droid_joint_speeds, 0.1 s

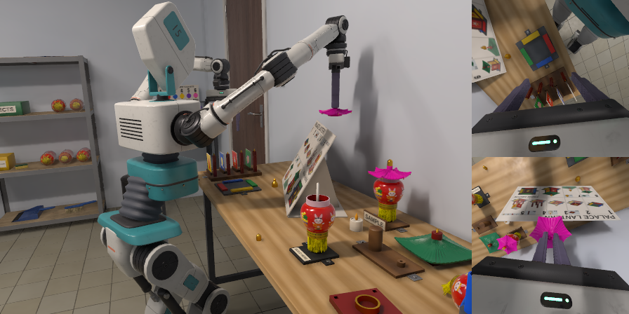R joints 140 43 -124 47 -66 115 -124, 481 -461 347, 0 0 -100, 83 55 0, 14. L joints 140 11 -108 95 139 -83 118, 353 -2 243, 0 1 -100, -71 71 0, 110. Torso joints 270. Base. Camera -602 -1139 443, 65 73 -22, 74 -67 -4

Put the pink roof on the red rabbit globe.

[0.00, 0.00, 0.00, 0.00, 0.00, 0.00, 0.01, 0.93, 0.00, 0.01, 0.00, 0.01, 0.00, 0.00, 0.00, 0.14, 0.000, 0.000, 0.000, -0.63]
